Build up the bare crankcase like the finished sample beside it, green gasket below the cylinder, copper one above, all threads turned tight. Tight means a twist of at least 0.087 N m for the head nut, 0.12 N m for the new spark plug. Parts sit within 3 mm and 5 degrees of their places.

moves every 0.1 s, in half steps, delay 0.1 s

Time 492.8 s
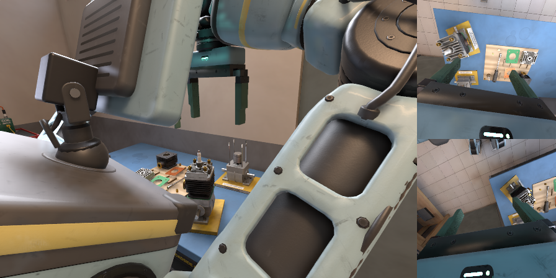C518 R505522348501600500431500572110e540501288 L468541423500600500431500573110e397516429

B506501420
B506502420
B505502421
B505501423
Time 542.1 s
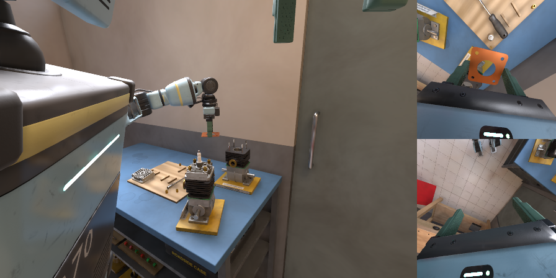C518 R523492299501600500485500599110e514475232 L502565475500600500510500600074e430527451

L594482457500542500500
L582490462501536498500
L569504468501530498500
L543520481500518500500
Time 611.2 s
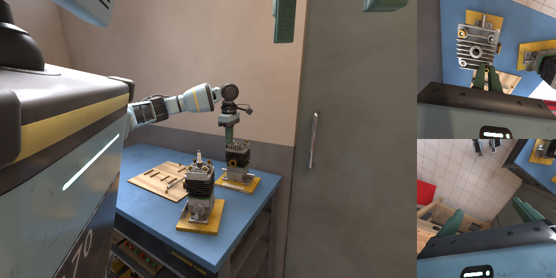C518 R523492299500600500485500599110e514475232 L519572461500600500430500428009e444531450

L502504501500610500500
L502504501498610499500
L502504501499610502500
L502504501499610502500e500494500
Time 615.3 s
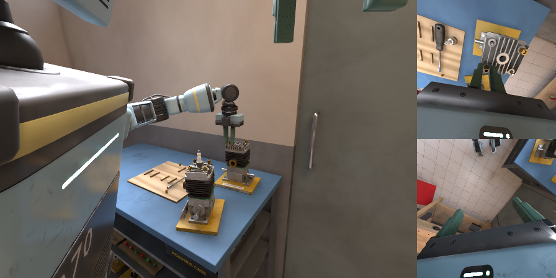C518 R523492299501600500485500599110e514474232 L519572461500600500595500468017e444530450

L500500500500394500500
L500502500500394500500
L500500500500392500500
L500500500502392501500
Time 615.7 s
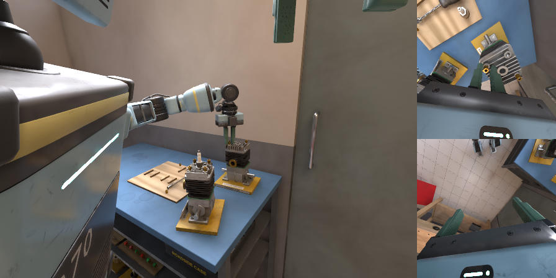C518 R523492299501600500485500599110e514474232 L519572461500600500589500546017e444531450

L500500500502394501500
L500500500500394500500
L500500500500392500500e497494501
L500500500500394500500
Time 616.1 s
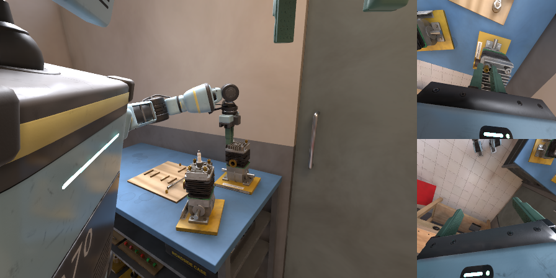C518 R523492299501600500485500599110e514475232 L519572461500600500528500596017e444531450

L500500500501394498500
L500500500501394498500
L500500500500392500500
L500500500500392500500
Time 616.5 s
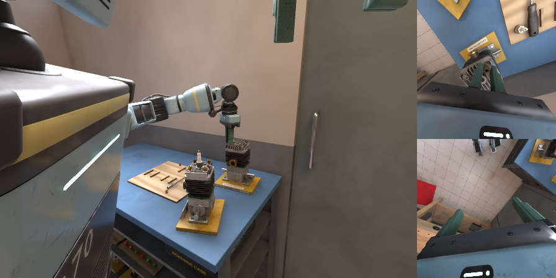C518 R523492299501600500485500599110e514475232 L519572461500600500451500587017e444531450

L500502500502394501500
L500500500502394501500
L500500500500394500500
L500500500501394498500e497494501
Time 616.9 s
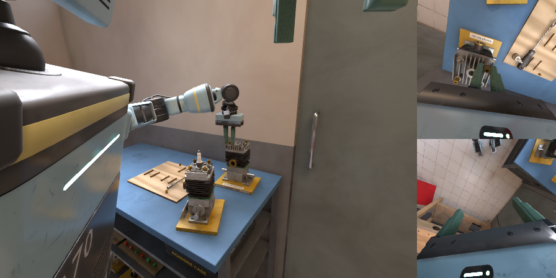C518 R523492299500600500485500599110e514475232 L519572461500600500403500524017e444531450

L500500500501392498500
L500498500500392500500
L500502500500400500500
L500500500500438500500
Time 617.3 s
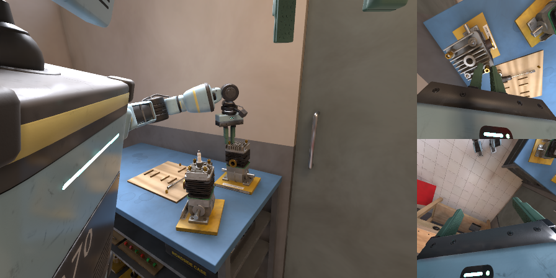C518 R523492299500600500485500599110e514475232 L519572461500600500415500447017e444531450

hold
hold
L500500500500500500483
hold
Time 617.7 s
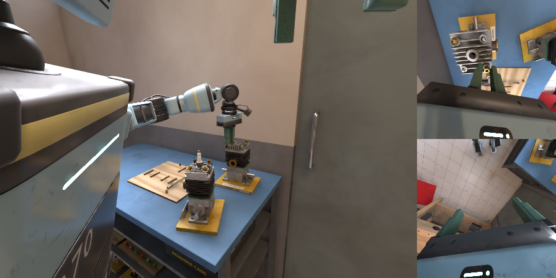C518 R523492299500600500485500599110e514475232 L519572461500600500426500433017e444531450

hold
hold
L502500501500508500500
L502500501500546500500
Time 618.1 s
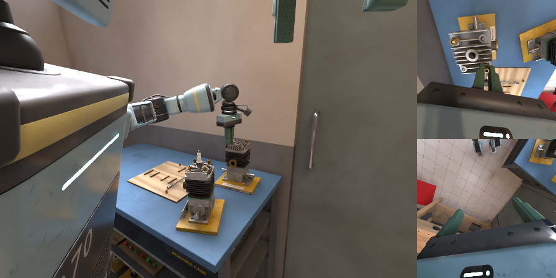C518 R523492299501600500485500599110e514475232 L519572461500600500426499433009e444531450

L502500501500584500500
L502500501500602500500
L502500501500606500500
L502500501500608500500
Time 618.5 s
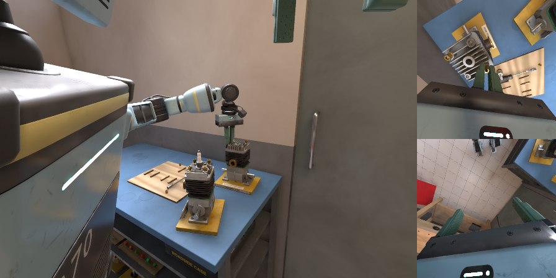C518 R523492299501600500485500599110e514475232 L519572461500600500401500488009e444531450

L502500501498608499500e502492501
L502498501497608501500
L502498501500608500500
L502498501500608500500
